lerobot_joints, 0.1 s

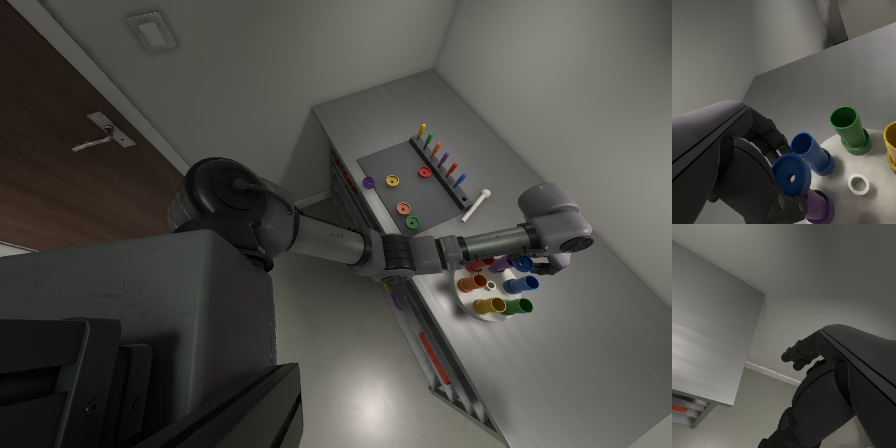R joints -9 120 130 72 -39 61, 486 -386 1226, 0 0 -100, 100 0 0, 96, tips 15 -12 123, 26 105 124, 5 106 125, -16 106 122, -40 102 103. L joints 46 -8 69 13 -84 -30, 683 135 1022, -1 0 -100, -80 60 0, 42, tips 15 -17 124, 23 -74 125, 5 -74 125, -12 -42 58, -28 -40 52. Torso joints 767. Base. Head 81 66. Camera 169 59 1617, 6 40 -91, 99 -15 0
{"right_j1.pos": -9.2, "right_j2.pos": 120.2, "right_j3.pos": 129.6, "right_j4.pos": 72.3, "right_j5.pos": -39.0, "right_j6.pos": 61.2, "right_grip.pos": 100, "right_thumb_x.pos": 15.0, "right_thumb_y.pos": -12.0, "right_thumb_z.pos": 123.1, "right_index_x.pos": 25.9, "right_index_y.pos": 105.4, "right_index_z.pos": 124.4, "right_middle_x.pos": 5.0, "right_middle_y.pos": 106.3, "right_middle_z.pos": 125.3, "right_ring_x.pos": -16.1, "right_ring_y.pos": 106.2, "right_ring_z.pos": 121.7, "right_little_x.pos": -39.7, "right_little_y.pos": 102.0, "right_little_z.pos": 103.2, "left_j1.pos": 45.7, "left_j2.pos": -8.4, "left_j3.pos": 69.1, "left_j4.pos": 13.2, "left_j5.pos": -83.6, "left_j6.pos": -30.3, "left_grip.pos": 44, "left_thumb_x.pos": 15.4, "left_thumb_y.pos": -17.3, "left_thumb_z.pos": 124.1, "left_index_x.pos": 22.9, "left_index_y.pos": -74.1, "left_index_z.pos": 125.1, "left_middle_x.pos": 5.0, "left_middle_y.pos": -74.2, "left_middle_z.pos": 125.4, "left_ring_x.pos": -11.7, "left_ring_y.pos": -42.2, "left_ring_z.pos": 57.7, "left_little_x.pos": -27.6, "left_little_y.pos": -39.6, "left_little_z.pos": 52.2, "t1.pos": 766.8, "forward.pos": 0.0, "left.pos": 0.0, "turn_left.pos": 0.0, "pan.pos": 81.4, "tilt.pos": 66.0}

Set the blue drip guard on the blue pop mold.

{"right_j1.pos": -9.1, "right_j2.pos": 120.1, "right_j3.pos": 129.6, "right_j4.pos": 72.3, "right_j5.pos": -39.0, "right_j6.pos": 61.1, "right_grip.pos": 100, "right_thumb_x.pos": 15.0, "right_thumb_y.pos": -12.0, "right_thumb_z.pos": 123.1, "right_index_x.pos": 25.9, "right_index_y.pos": 105.4, "right_index_z.pos": 124.4, "right_middle_x.pos": 5.0, "right_middle_y.pos": 106.3, "right_middle_z.pos": 125.3, "right_ring_x.pos": -16.1, "right_ring_y.pos": 106.2, "right_ring_z.pos": 121.8, "right_little_x.pos": -39.7, "right_little_y.pos": 102.0, "right_little_z.pos": 103.2, "left_j1.pos": 51.0, "left_j2.pos": -11.9, "left_j3.pos": 57.8, "left_j4.pos": 10.7, "left_j5.pos": -77.1, "left_j6.pos": -30.0, "left_grip.pos": 28, "left_thumb_x.pos": 15.3, "left_thumb_y.pos": -24.7, "left_thumb_z.pos": 123.2, "left_index_x.pos": 22.9, "left_index_y.pos": -70.9, "left_index_z.pos": 124.6, "left_middle_x.pos": 5.0, "left_middle_y.pos": -70.3, "left_middle_z.pos": 124.6, "left_ring_x.pos": -11.6, "left_ring_y.pos": -42.3, "left_ring_z.pos": 57.7, "left_little_x.pos": -27.2, "left_little_y.pos": -38.9, "left_little_z.pos": 53.1, "t1.pos": 766.7, "forward.pos": 0.0, "left.pos": 0.1, "turn_left.pos": 0.0, "pan.pos": 81.4, "tilt.pos": 66.0}
